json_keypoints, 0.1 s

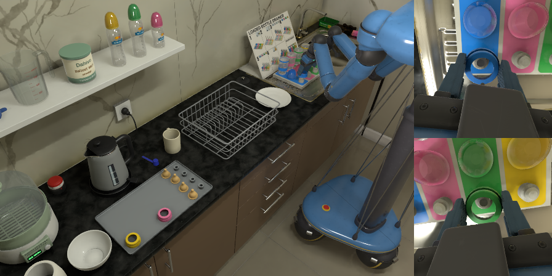R 620 -125 75, 28 8 -96, 27 -96 0, 54. L 578 29 84, 29 3 -96, 10 -100 0, 50. Base. Camera -674 1423 1152, 65 -38 -66, -51 -86 -1
{"right": {"points": [586.4, -134.7, 189.8, 610.0, -89.2, 75.2, 630.0, -160.6, 74.9]}, "left": {"points": [542.9, 25.0, 199.2, 580.9, -6.0, 84.3, 574.3, 63.2, 84.4]}, "base": [0.0, 0.0, 0.000]}

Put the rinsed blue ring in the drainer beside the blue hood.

{"right": {"points": [587.1, -133.8, 181.4, 612.1, -93.2, 66.8, 629.4, -154.9, 66.6]}, "left": {"points": [542.2, 25.5, 189.8, 579.7, 0.2, 74.9, 574.2, 58.0, 75.1]}, "base": [0.0, 0.2, 0.000]}
